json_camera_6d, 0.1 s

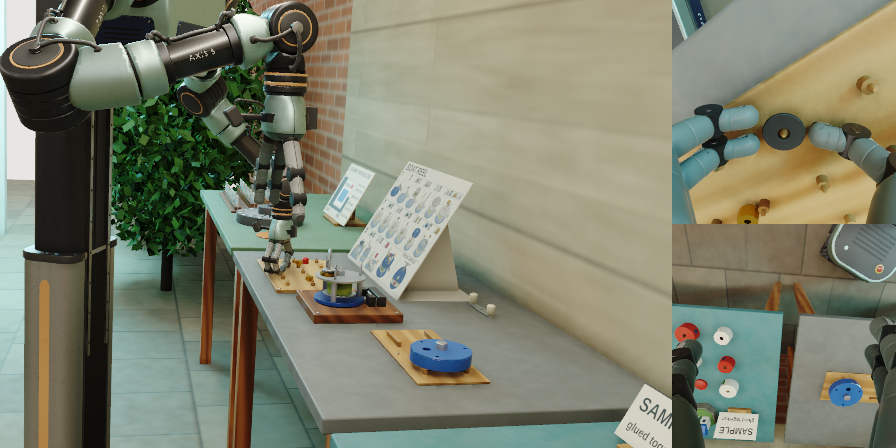R -76 -31 1114, -4 98 17, -36 -18 92, 126, tips 0 -75 146, 12 74 147, -12 74 147. L -151 130 2114, -7 98 17, 35 -13 93, 34, tips 0 26 130, 12 -25 130, -12 -25 130. Base. Camera 519, 7 -98 -18
{"right": {"position": [-0.076, -0.031, 1.114], "rotation": [-0.932, 0.022, -0.363, -0.361, -0.177, 0.916], "gripper": 0.126, "thumb": [0.000, -0.075, 0.146], "index": [0.012, 0.074, 0.147], "middle": [-0.012, 0.074, 0.147]}, "left": {"position": [-0.151, 0.130, 2.114], "rotation": [-0.934, -0.128, 0.335, 0.351, -0.133, 0.927], "gripper": 0.034, "thumb": [0.000, 0.026, 0.130], "index": [0.012, -0.025, 0.130], "middle": [-0.012, -0.025, 0.130]}, "base": [0.000, 0.000, 0.000]}

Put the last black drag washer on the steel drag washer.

{"right": {"position": [-0.076, -0.031, 1.114], "rotation": [-0.932, 0.022, -0.363, -0.361, -0.177, 0.916], "gripper": 0.126, "thumb": [0.000, -0.075, 0.146], "index": [0.012, 0.074, 0.147], "middle": [-0.012, 0.074, 0.147]}, "left": {"position": [-0.151, 0.130, 2.114], "rotation": [-0.933, -0.129, 0.335, 0.352, -0.137, 0.926], "gripper": 0.034, "thumb": [0.000, 0.026, 0.130], "index": [0.012, -0.025, 0.130], "middle": [-0.012, -0.025, 0.130]}, "base": [0.000, 0.000, 0.000]}
